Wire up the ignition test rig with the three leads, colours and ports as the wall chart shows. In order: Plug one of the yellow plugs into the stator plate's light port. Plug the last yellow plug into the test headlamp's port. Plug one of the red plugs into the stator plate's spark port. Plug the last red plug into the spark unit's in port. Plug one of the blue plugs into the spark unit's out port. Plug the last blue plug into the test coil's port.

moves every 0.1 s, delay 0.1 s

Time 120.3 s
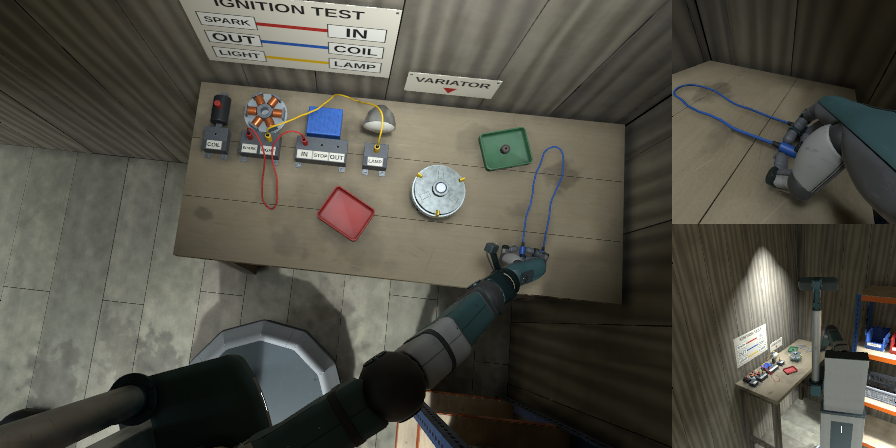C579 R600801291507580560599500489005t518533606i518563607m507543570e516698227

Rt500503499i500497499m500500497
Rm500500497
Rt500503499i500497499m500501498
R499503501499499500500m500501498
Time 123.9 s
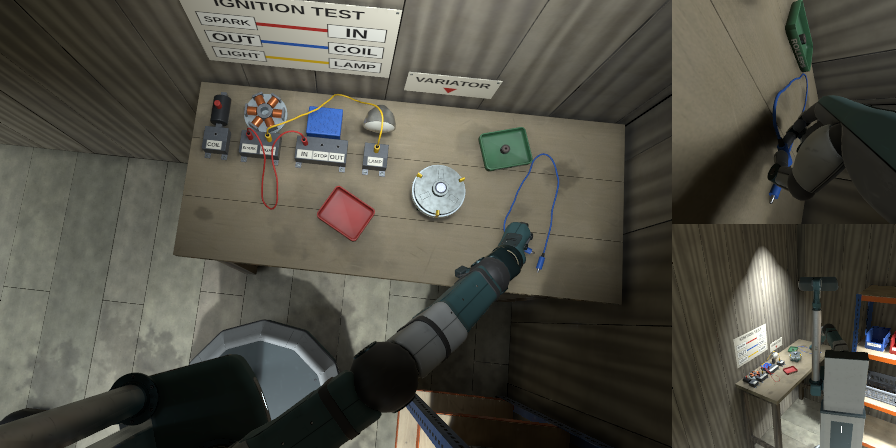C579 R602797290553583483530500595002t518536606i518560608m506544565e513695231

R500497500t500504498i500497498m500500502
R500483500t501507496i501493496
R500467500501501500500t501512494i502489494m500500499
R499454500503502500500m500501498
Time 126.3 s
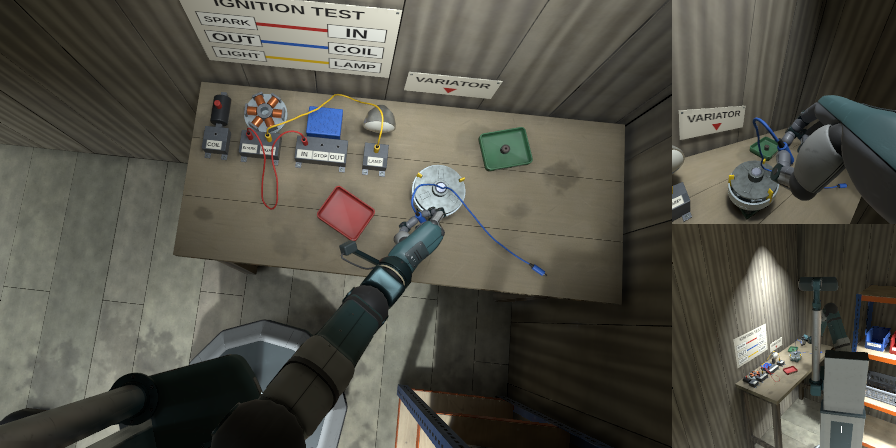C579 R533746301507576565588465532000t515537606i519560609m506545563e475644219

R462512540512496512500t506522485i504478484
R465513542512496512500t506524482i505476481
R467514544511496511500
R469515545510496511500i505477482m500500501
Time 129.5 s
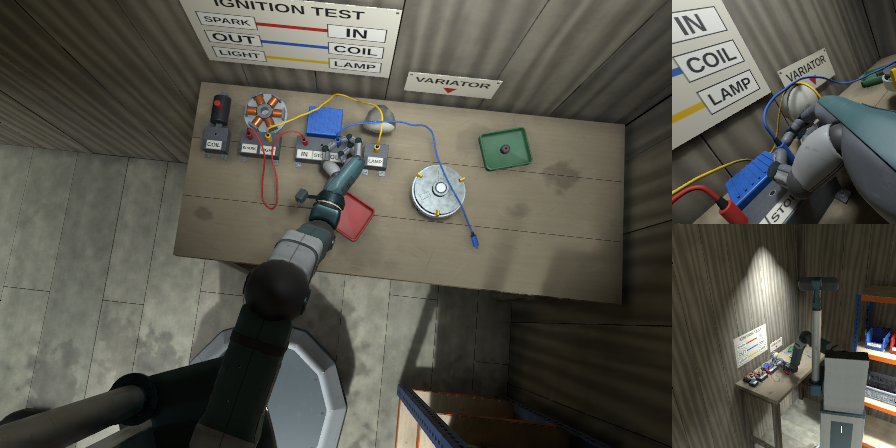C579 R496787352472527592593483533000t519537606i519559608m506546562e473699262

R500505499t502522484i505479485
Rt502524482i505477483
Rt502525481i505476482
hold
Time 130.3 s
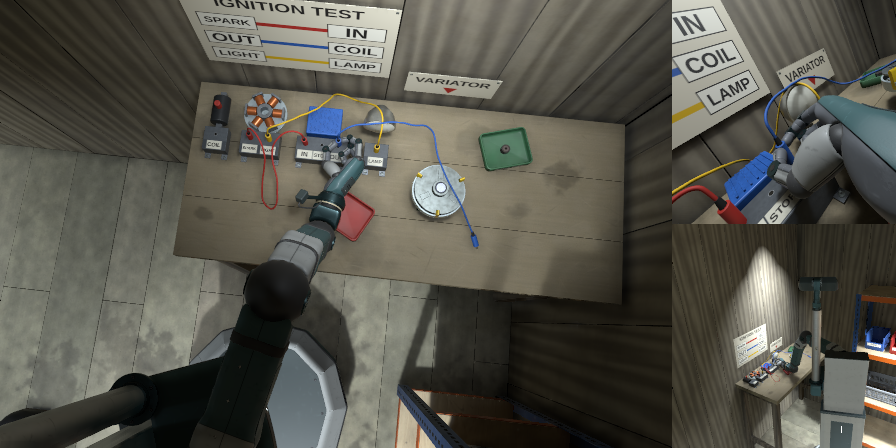C579 R496786352472528592593485533000t519538606i519559608m506546562e473698262

R500496500t501520486i504481487m500500499
R500499500t500517489i503484490m500500498
Rt500513492i503487493m500500499
Rt500512492i502488493
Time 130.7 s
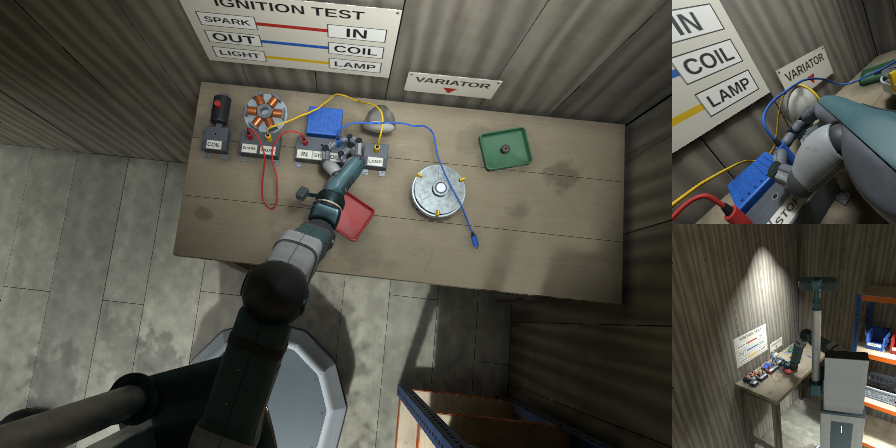C579 R496785352471530591593488534000t519538607i518559608m506546561e473695261

Rm500500501
hold
hold
hold
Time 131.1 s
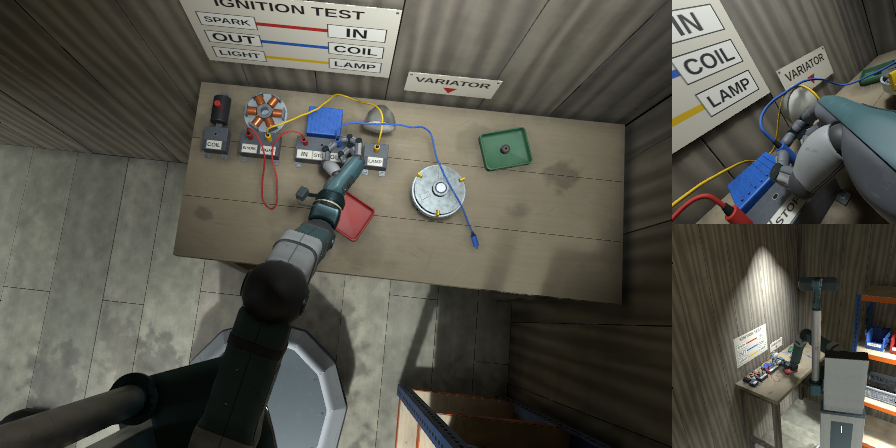C579 R496785352471530591593488534000t517537606i518559608m506546561e473695261

hold
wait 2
R500500500501500503500
R500501500503501506500
R500501501504501507500
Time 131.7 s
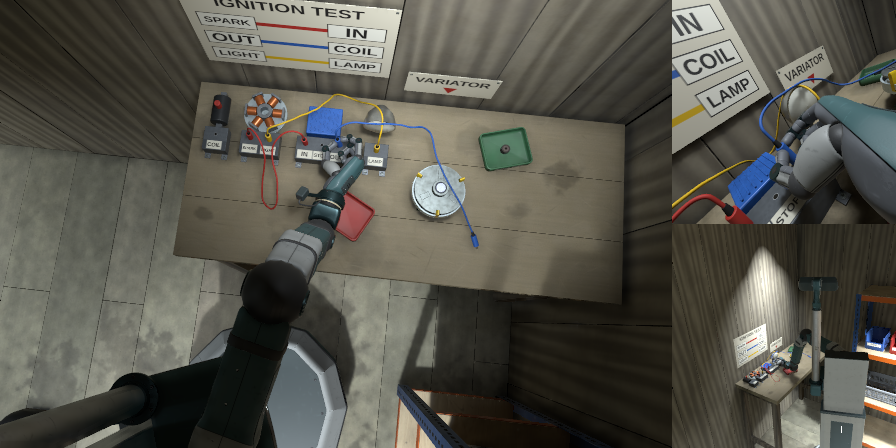C579 R496785352471529591594489533000t517537606i518559608m506546561e473695261

R500501501503501507500
R499501500503501508500
R499501500503501507500
R500501500502501504500
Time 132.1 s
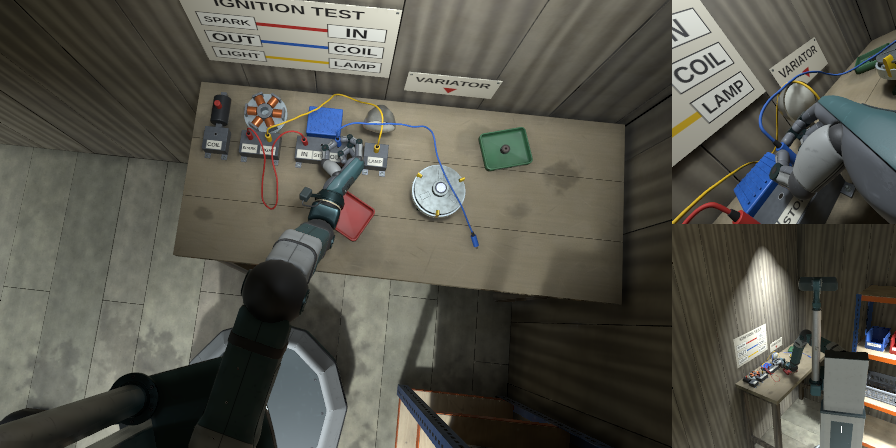C579 R495785352470521593595498532000t517537606i518559608m506546561e473696261

R501502500
R500503500
R500504500500500500500
R500504499
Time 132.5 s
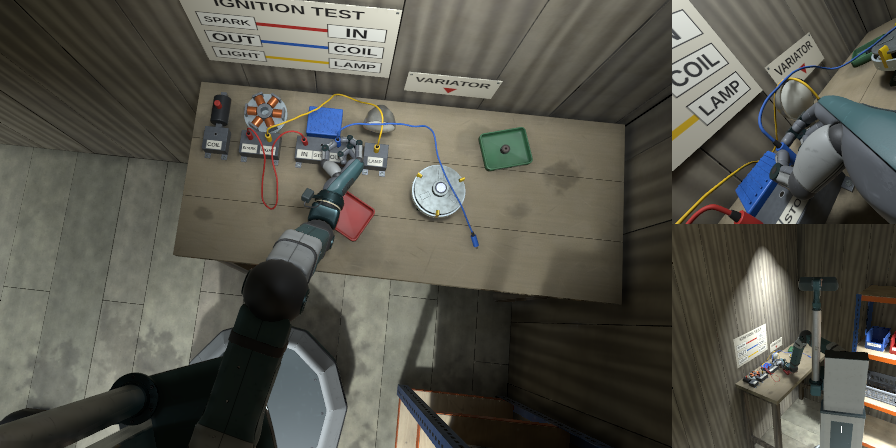C579 R496786353469518593595501531000t517537606i518559608m506546561e473698262

hold
R501502498t503515492i503485491m500500501
R501502498t503517490i504483489
R500503498t503520487i504481486
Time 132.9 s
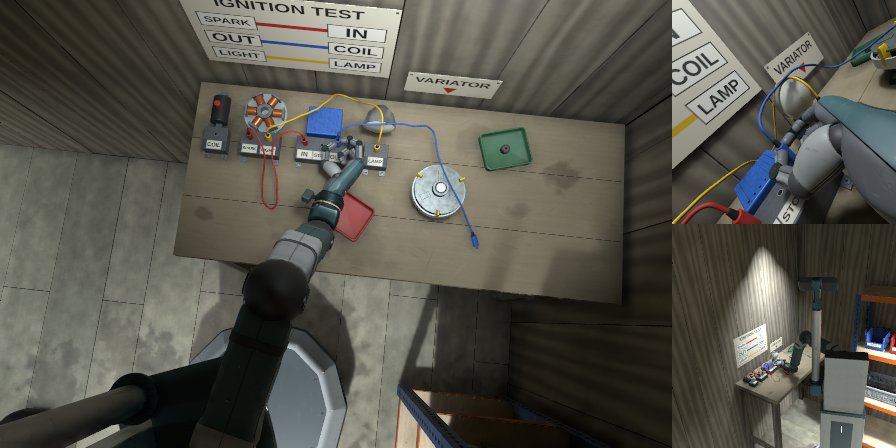C579 R496786352469518594595501531000t518537606i518559608m506546562e473698262

R500504498t503522485i504479485
Rt504524483i506477483
Rt504525481i506476481
hold
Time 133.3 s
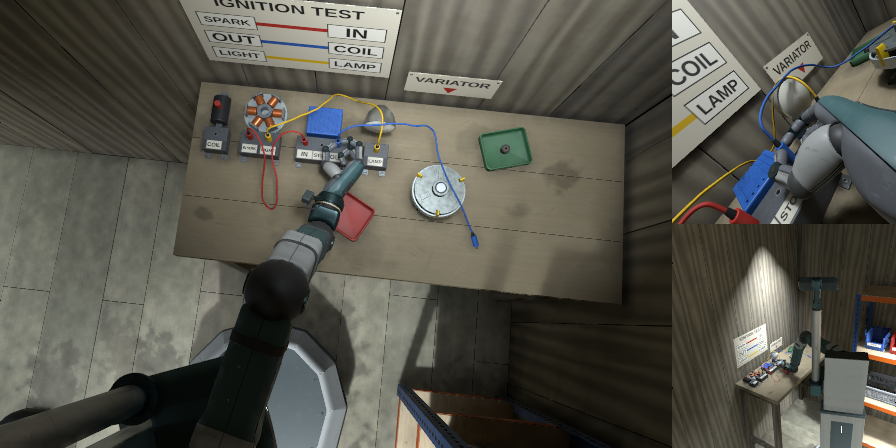C579 R496787352470518594595501531000t518537606i518559608m506546562e473699262

hold
hold
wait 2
R499504498
R499506498
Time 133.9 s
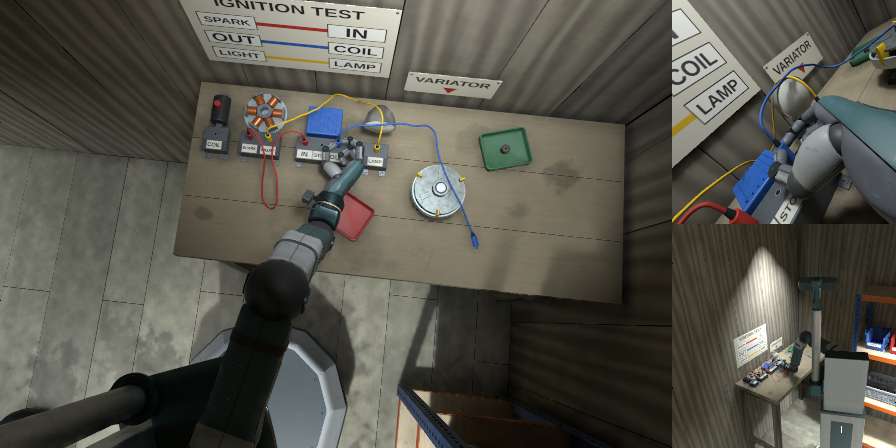C579 R496787352470518594595500531000t518538606i518559608m506546562e473699262

R499508497
R499511496
R499512497
R499513497
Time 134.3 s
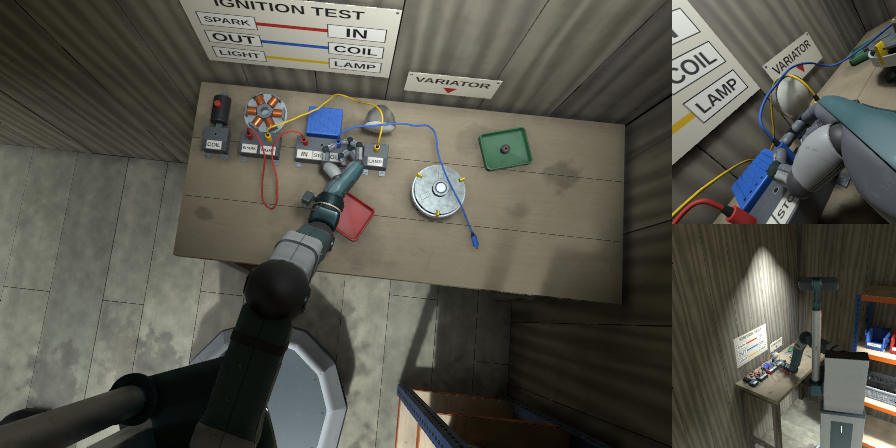C579 R496788352470517594595500531000t520538606i518559608m506546562e473700262

R499514497
R499515497
hold
hold
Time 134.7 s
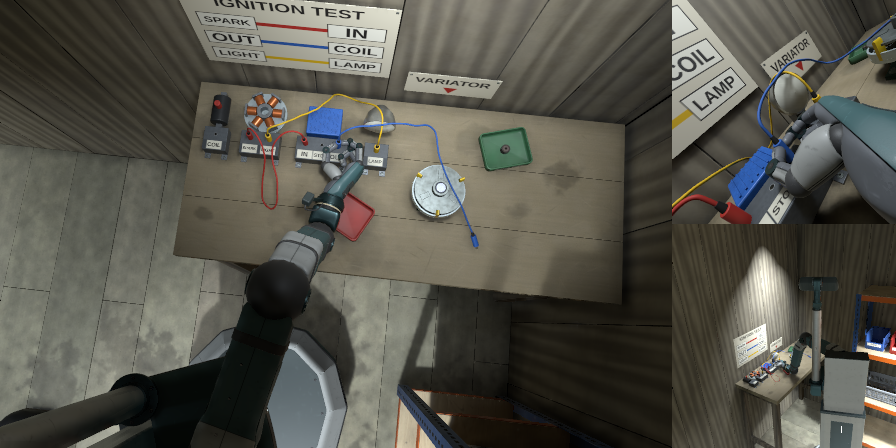C579 R496789352470517594595500531000t522538606i518559608m506546562e473702262

hold
R498505497
R498501497t499519487i504481487
R499499498t500507496i502492496
Rt501499500i500501500
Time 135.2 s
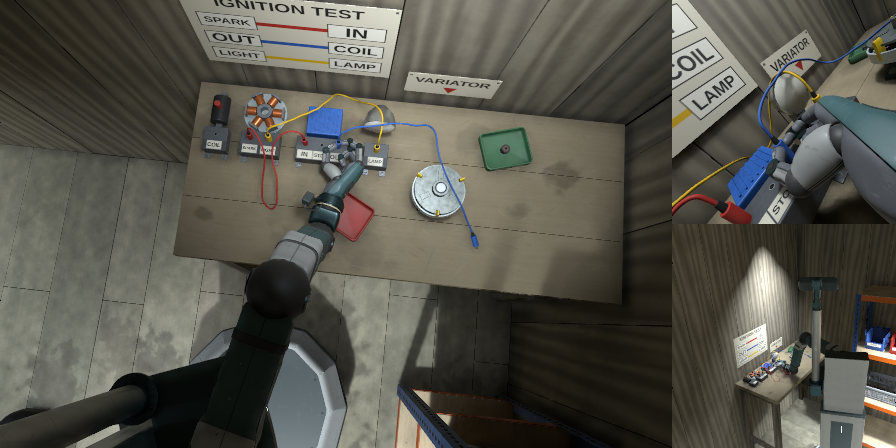C579 R496789352470518594595500531000t522538606i518559608m506546562e473701262

Rt501496500i499503500
Rt501494501i499504500
Rt498490502i499507499m500499505
Rt497492501m500499506
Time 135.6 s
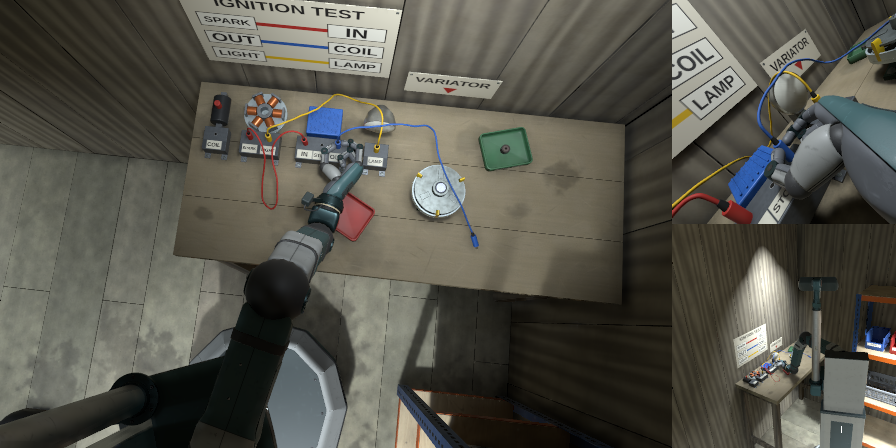C579 R495789351469518593595501531004t522535606i518563609m506546562e473701262

Rt497496500i500502499m500500506
Rt497499499i500499500m500500506
Rm500499505
R500499499m500499504
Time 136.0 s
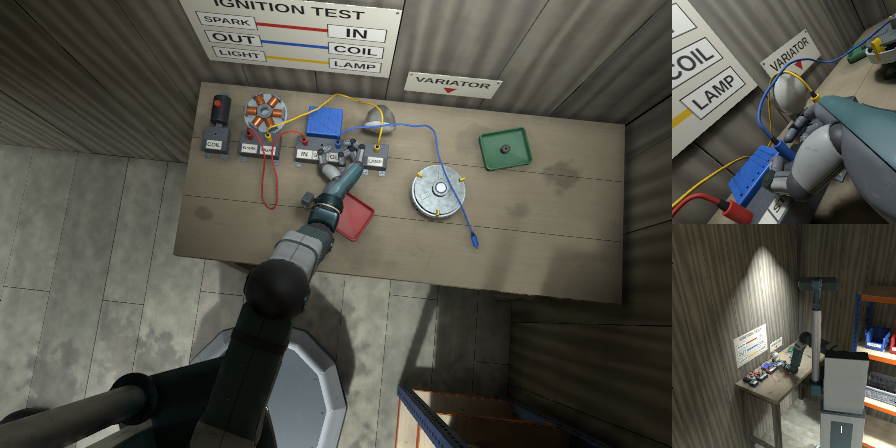C579 R495789351469518593595501531013t519528607i517567608m506545570e473701262

R501499497
R502498493500501500500
R504498486m500500501
R506495479500502500500
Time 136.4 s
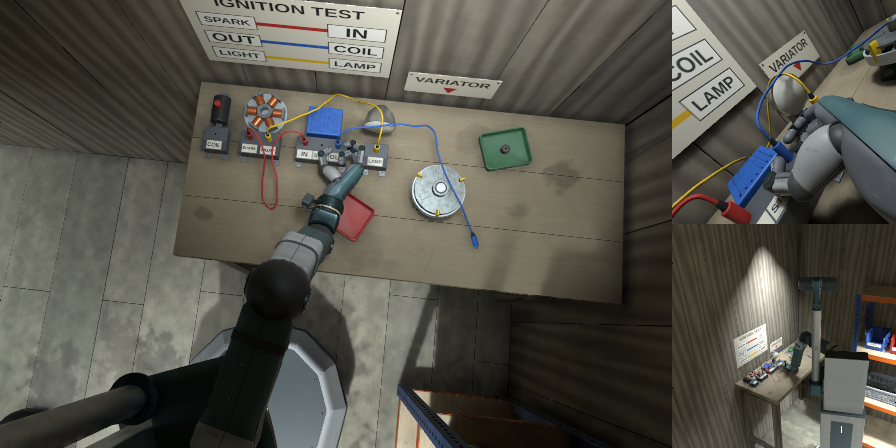C579 R496789350470518594595501530012t517528607i517566608m506544574e474700262

R509487473499503500500
R513477470498504498500
R520470467495505496500
R526467463491505494500
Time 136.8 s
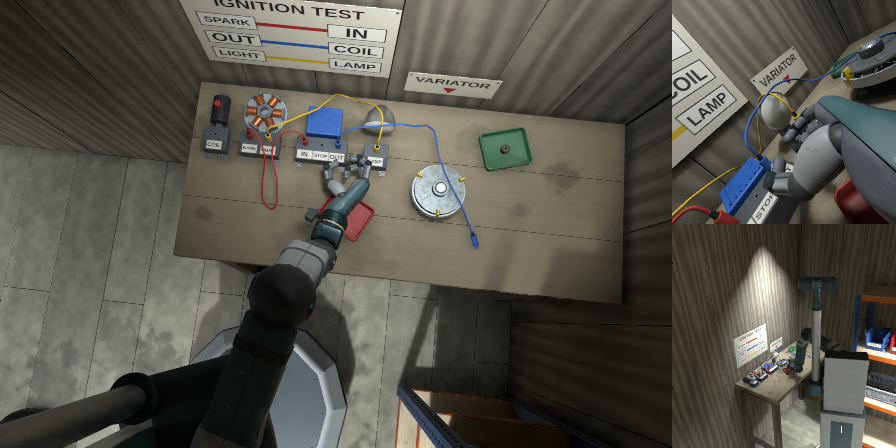C579 R500783339474520595596500526012t517528607i517566608m506544574e476691259

R533469462487506492500
R538472464484505490500
R543476467481505489500
R546480468478503489500
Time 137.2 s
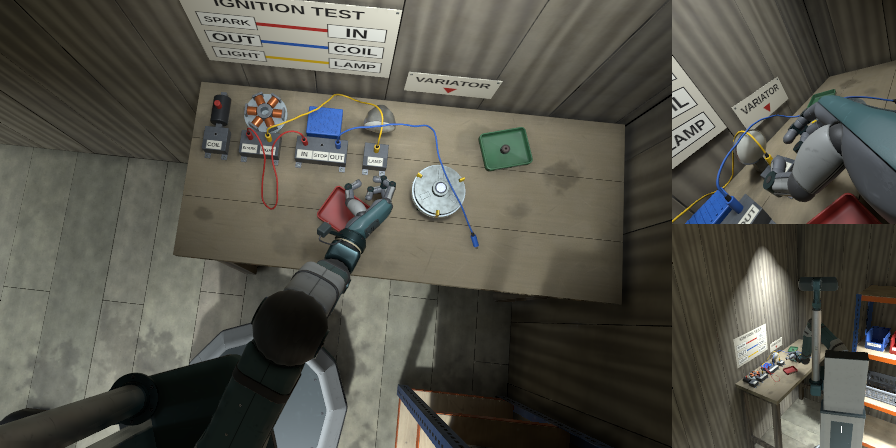C579 R514771324485539591598493519012t517528607i517566608m506544574e481672247

R549485470476502489500
R551489473474500490500
R552494476473498492500
R552498477473496493500
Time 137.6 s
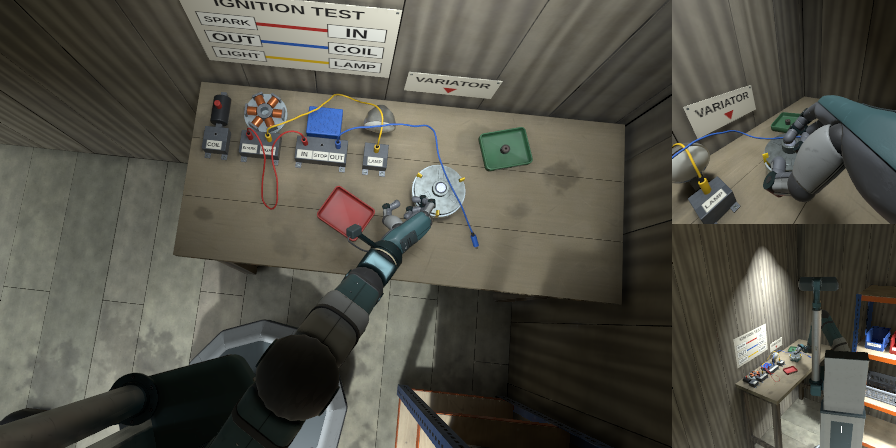C579 R534766311496568573597484520012t517528607i517566608m506544574e485658233

R553503478474494494500
R553509480474493495500
R552517482474491497500
R550525483476489499500
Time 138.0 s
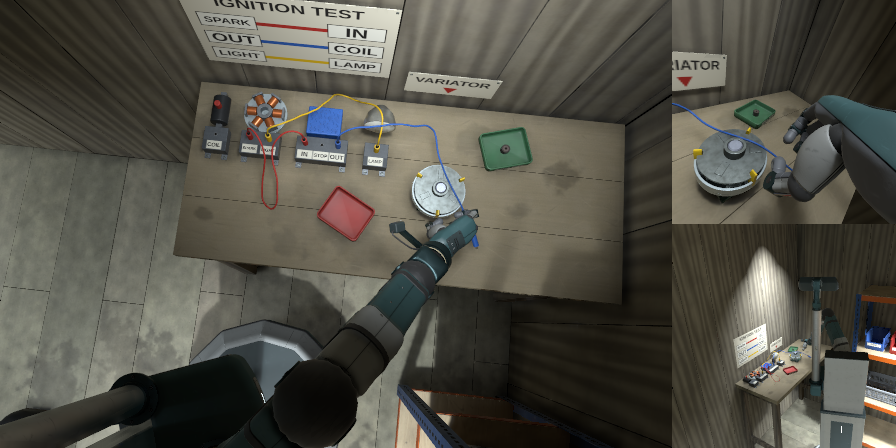C579 R556768301499591542593486534012t517528607i517566608m506544574e491658227

R544535486479489500500
R536543488484491500500
R522540492491494500500
R510531496496497500500
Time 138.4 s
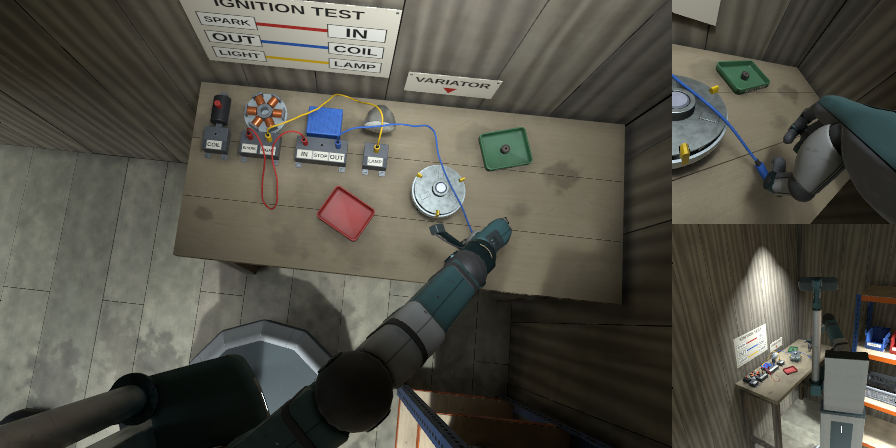C579 R575785294495599510586499551012t517528607i517566608m506544574e504676230

R504517498
hold
hold
hold
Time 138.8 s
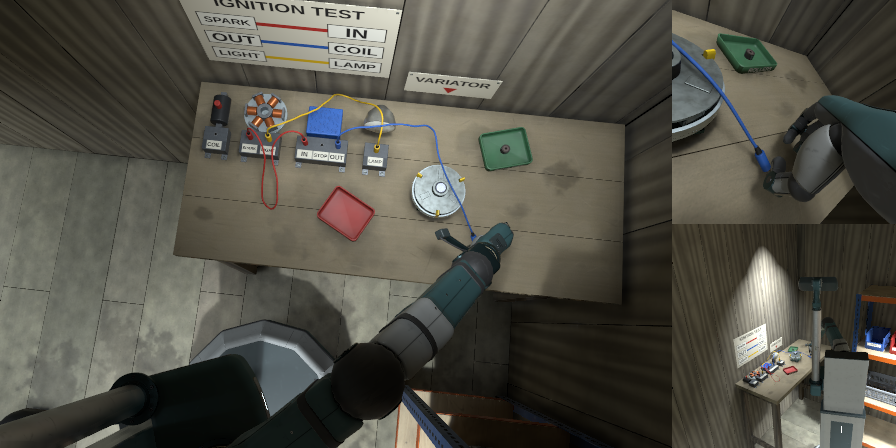C579 R577791294495600507585501553012t517528607i517566608m506544574e506679231

hold
hold
R494506503500499500500
R489511506500498500500
R491514505
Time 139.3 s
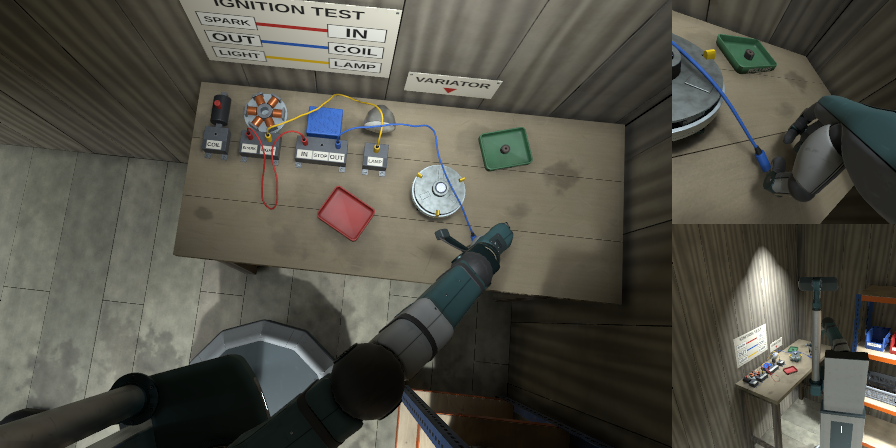C579 R576792294495600508585500553012t517528607i517566608m506544574e506679231

R496513503
R499512501
R499510501t500505500i500495500
R499506500
